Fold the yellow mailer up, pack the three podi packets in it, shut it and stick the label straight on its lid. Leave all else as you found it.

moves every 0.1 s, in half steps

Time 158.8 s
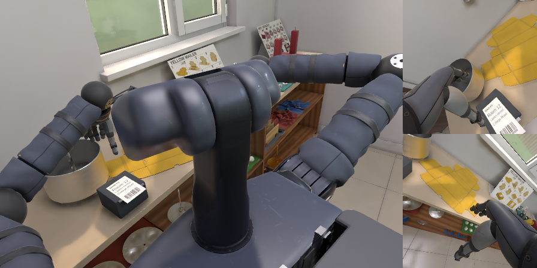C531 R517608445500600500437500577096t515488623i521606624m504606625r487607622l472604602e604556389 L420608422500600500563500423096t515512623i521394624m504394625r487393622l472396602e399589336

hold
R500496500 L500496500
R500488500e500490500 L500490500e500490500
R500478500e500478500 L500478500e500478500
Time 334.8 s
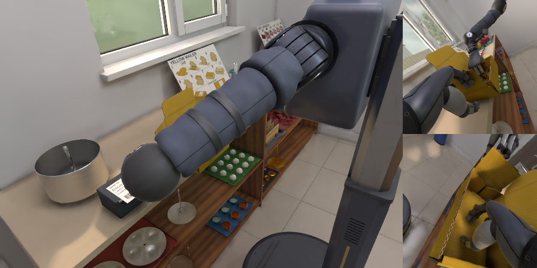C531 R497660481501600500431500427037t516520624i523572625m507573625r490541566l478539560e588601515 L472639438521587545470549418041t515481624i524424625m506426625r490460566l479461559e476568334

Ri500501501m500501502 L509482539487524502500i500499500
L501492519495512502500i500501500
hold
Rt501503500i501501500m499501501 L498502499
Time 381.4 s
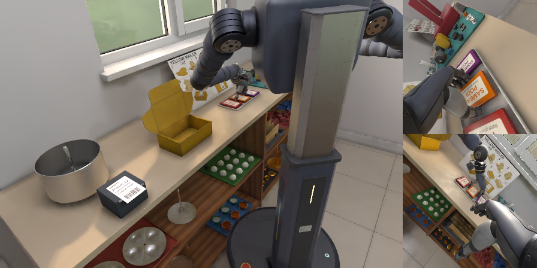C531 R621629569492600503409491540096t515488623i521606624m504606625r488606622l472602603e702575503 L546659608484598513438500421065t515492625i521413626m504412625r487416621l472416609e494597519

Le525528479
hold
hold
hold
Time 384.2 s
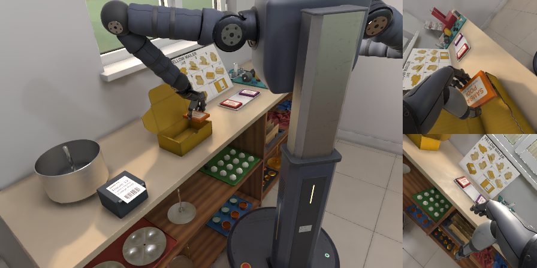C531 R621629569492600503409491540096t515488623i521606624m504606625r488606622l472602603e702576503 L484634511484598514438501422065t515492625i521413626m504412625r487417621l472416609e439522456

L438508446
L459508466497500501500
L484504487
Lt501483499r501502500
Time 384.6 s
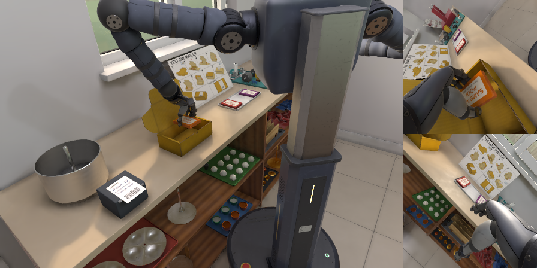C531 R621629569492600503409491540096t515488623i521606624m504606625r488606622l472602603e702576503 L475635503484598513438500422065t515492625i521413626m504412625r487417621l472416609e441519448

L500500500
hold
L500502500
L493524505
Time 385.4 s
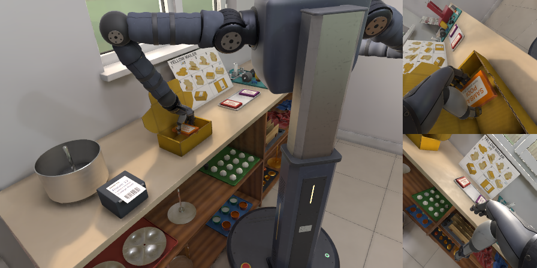C531 R620629569492600503409491540096t515488623i521606624m504606625r488606622l472602603e702576503 L472648506484598513438500422065t515492625i521413626m504412625r488417621l472416609e438531452

L497554501
L499546502
L499536502
L498522499
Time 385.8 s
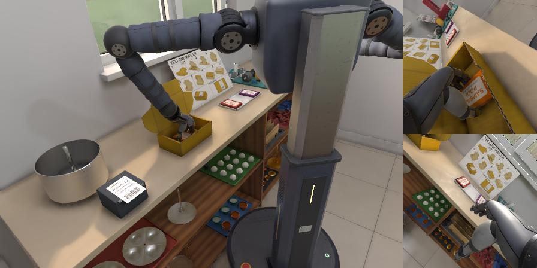C531 R621629569492600503409491540096t515488623i521606624m504606625r488606622l472602603e702576503 L472659506484598513438500422065t515492625i521413626m504412625r488417621l472416609e437541456

hold
hold
hold
Lt501486499i499508500m500505500r500501500
Lt500494500i500503500m500502500
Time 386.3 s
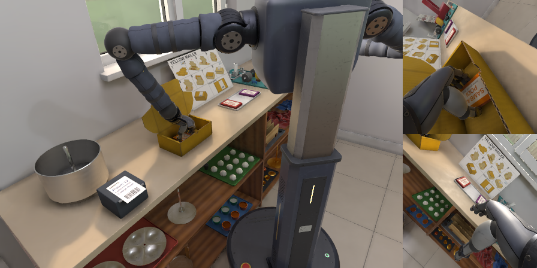C531 R621629569492600503409491540096t515488623i521606624m504606625r488606622l472602603e702576503 L472659506483598513438500422066t515493625i521412626m504412625r488417621l472416609e437541456

Lt500501500i500499500m500499500r500499500
Lt500502500i500498500m500498500r500498500l500498500
Lt500503500i500497500m500497500r500496500l500496500
Lt500504500i500496500m500496500r500495500l501497500
Lt500505500i500496500m500496500r500490500l501493499
Lr500490500
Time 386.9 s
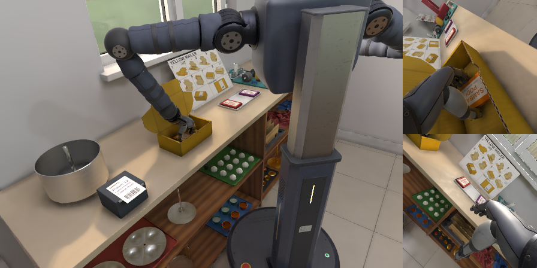C531 R621629569492600503409491540096t515488623i521606624m504606625r488606622l472602603e702576503 L472660506484598513438500422075t515497625i521407626m504407625r488412621l473411609e437541456

Lt500503500m500499500r500493501
Lr500498501l499497499
hold
Lr500501500
hold
L500498500r500501500
L503464499t500497500i500501500m500501500
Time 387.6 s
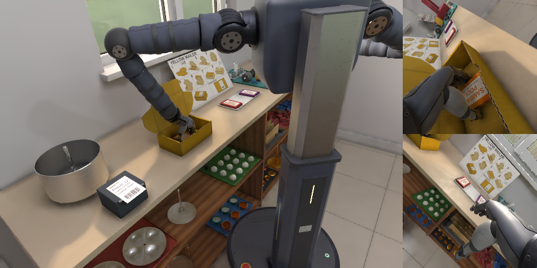C531 R621629569492600503409491540096t515488623i521606624m504606625r488606622l472602603e702576503 L472659506484598513438500422079t515500625i521406626m504406625r488406622l472405607e437541456

L506420497t500500499
L515398494t500496500i500502500
L525400495t500501500i500500499
L536432517i500499500
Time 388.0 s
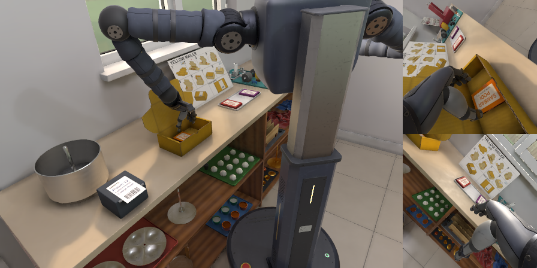C531 R621629569492600503409491540096t515488623i521606624m504606625r488606622l472602603e702576503 L475640505483598513438500422076t515498625i521408625m504407625r488406622l472405607e440524450

L546470545i500499500
L552492564
L555500571
L559502573501498498500
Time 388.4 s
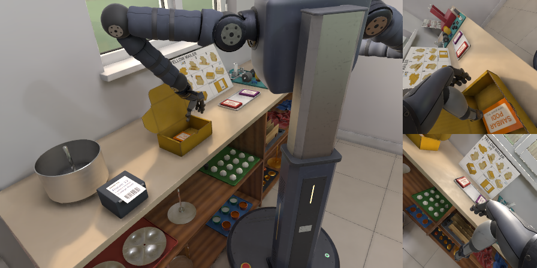C531 R621629569492600503409491540096t515488623i521606624m504606625r488606622l472602603e702576503 L485636517483598513438500422078t515500625i521407625m504407625r488406622l472405607e438527460

L557500572
L551500569502498501500
L551500571e515654472
L557500579e533666497
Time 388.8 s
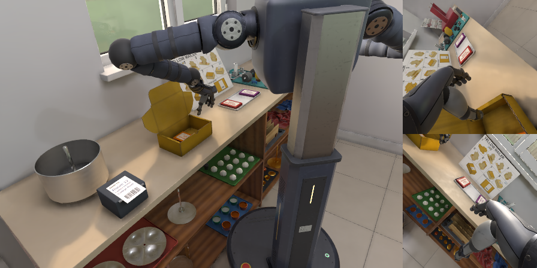C531 R621629569492600503409491540096t515488623i521606624m504606625r488606622l472602603e702576503 L497637532483598512440500420078t515500625i521407625m504407625r488406622l472405607e438554457

L567500586500500500500e545658534
L570502585
L570502585
L568500585
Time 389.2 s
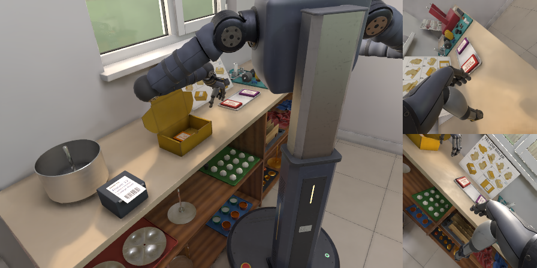C531 R621629569492600503409491540096t515488623i521606624m504606625r488606622l472602603e702575503 L512637551483598512439499420078t515500625i521407625m504407625r488406622l472405607e450585469

L566500584
L563502584
L565502585503498499500
L566500584
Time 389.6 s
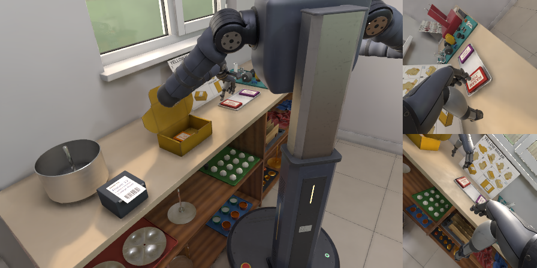C531 R621629569492600503409491540096t515488623i521606624m504606625r488606622l472602603e702576503 L527637570483598512440500420078t515500625i521407625m504407625r488406622l472405607e466599487

L566500584
L563502584
L564502583500498500500
L566502584
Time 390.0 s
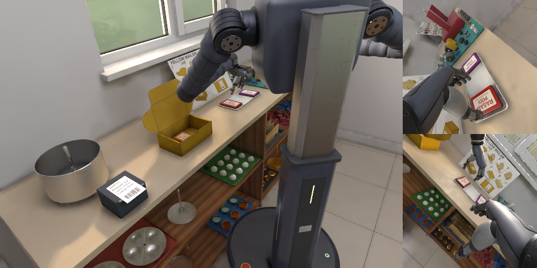C531 R621629569492600503409491540096t515488623i521606624m504606625r488606622l472602603e702576503 L541638589483598511441499420078t515500625i521407625m504407625r488406622l472405607e482602505

L565502585
L563500584
L564502583503498499500e570468568
L563504584
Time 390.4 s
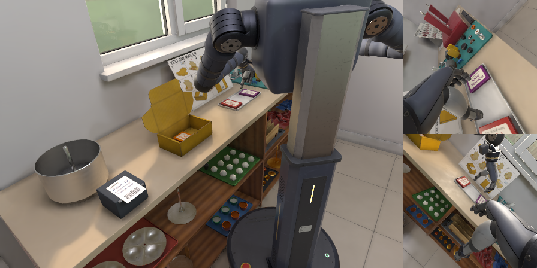C531 R621629569492600503409491540096t515488623i521606624m504606625r488606622l472602603e702575503 L556638607483598511441499419078t515500625i521407625m504407625r488406622l472405607e500598521

L550516584
L525540580
L505546562
L495528529
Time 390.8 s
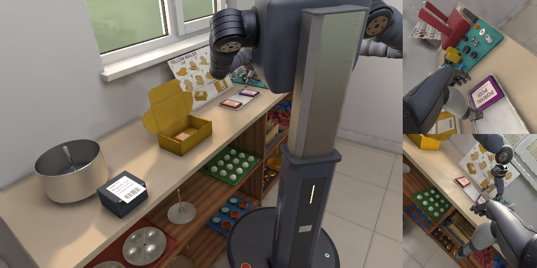C531 R621629569492600503409491540096t515488623i521606624m504606625r488606622l472602603e701575503 L563645624483598511441499419078t515500625i521407625m504407625r488406622l472405607e516589531

L494508506
hold
hold
hold
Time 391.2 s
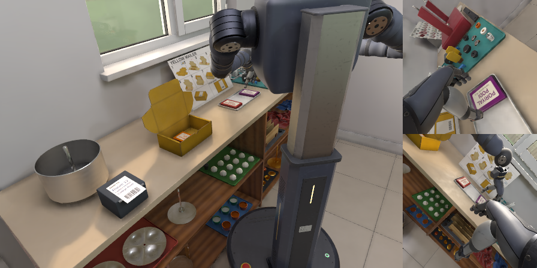C531 R621629569492600503409491540096t515488623i521606624m504606625r488606622l472602603e702575503 L563645624483598512441500419078t515500625i521407625m504407625r488406622l472405607e517589531

hold
L499502502
hold
hold
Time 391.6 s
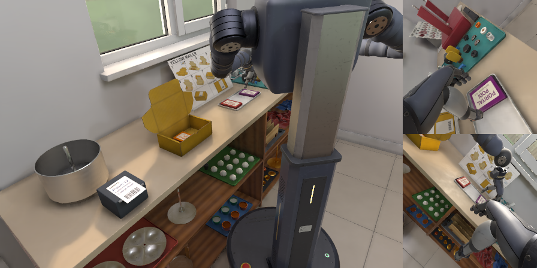C531 R621629569492600503409491540096t515488623i521606624m504606625r488606622l472602603e702575503 L563646625483598512441500419078t515500625i521407625m504407625r488406622l472405607e517589531

hold
L498532499500494500500
L496562498500490500500e517504498
L497560496e512498502
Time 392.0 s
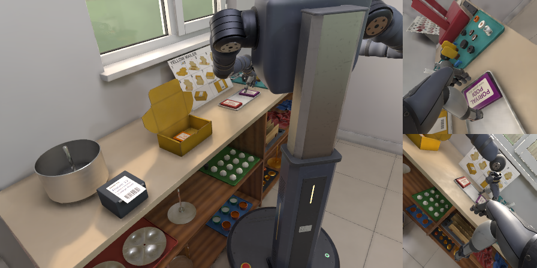C531 R621629569492600503409491540096t515488623i521606624m504606625r488606622l472602603e702576503 L562654624482598511445500417078t515500625i521407625m504407625r488406622l472405607e519590531

L498536499e504494505
L495516493e489500499
L490504485e473508492
L485502481e467512489
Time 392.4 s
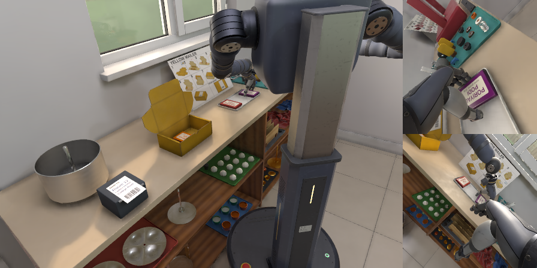C531 R621629569492600503409491540096t515488623i521606624m504606625r488606622l472602603e702576503 L561658622483598512445500416078t515500625i521406625m504407625r488406622l472405607e517590531

L487502482
L495502493
L504504502
L504508505
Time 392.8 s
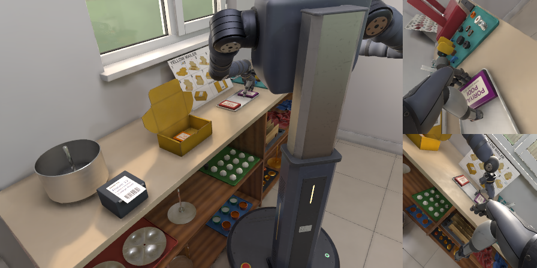C531 R621629569492600503409491540096t515488623i521606624m504606625r488606622l472602603e702576503 L560658621483598512445500416077t515500625i521407625m504407625r488406622l472405607e514591530

L501512503i500501500
Lm500499500
L498512499i501499500m500498500
Li501498500
Lm500497500
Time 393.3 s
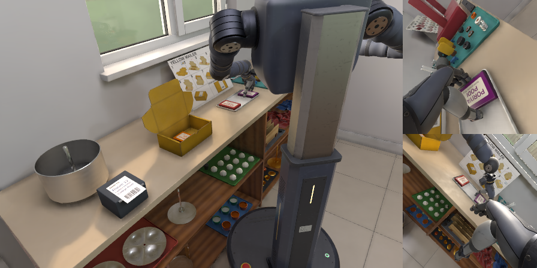C531 R621629569492600504409491540096t515488623i521606624m504606625r488606622l472602603e702576503 L560658622483598513445501417076t515500625i520408625m504409625r488406622l472405607e515591530

R501500503 L498508499
L498494499i501497500m501496500
L501476503
L508450515m500499500
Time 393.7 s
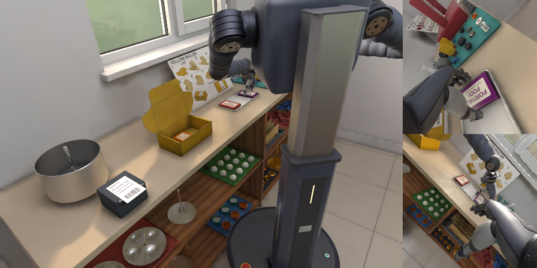C531 R621629569492600503409491540096t515488623i521606624m504606625r488606622l472602603e702576503 L560655622483598512445500416079t515500625i521406625m504405625r488406622l472405607e514591530

L515434522i500501500m500501500
L513452514
hold
Lm500501500
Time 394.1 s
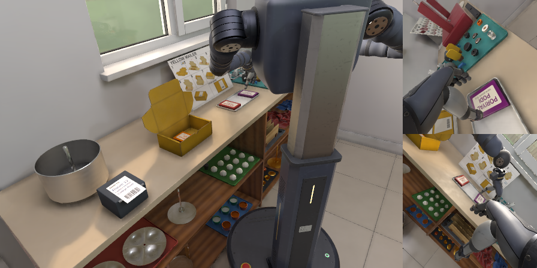C531 R621629569492600503409491540096t515488623i521606624m504606625r488606622l472602603e702576503 L563647625482598511445500417078t515500625i521407625m504406625r488406622l472405607e515587533

hold
hold
hold
hold
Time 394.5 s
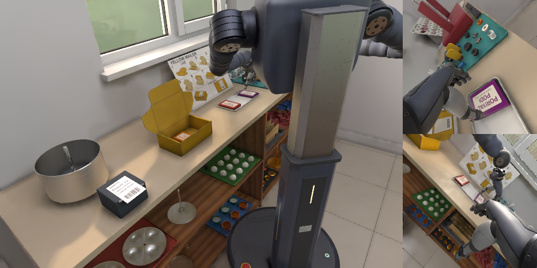C531 R621629569492600503409491540096t515488623i521606624m504606625r488606622l472602603e702576503 L562647625482598511445500416078t515500625i521407625m504406625r488406622l472405607e515587533

L500498500
hold
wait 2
L490528485500502500500
L482552474
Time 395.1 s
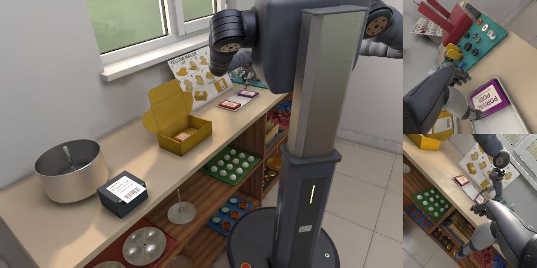C531 R621629569492600503409491540096t515488623i521606624m504606625r488606622l472602603e702576503 L562649624483598512444500417078t515500625i521407625m504406625r488406622l472405607e514588532

L485552481500502500500
L495534493
L495520493
L495506488
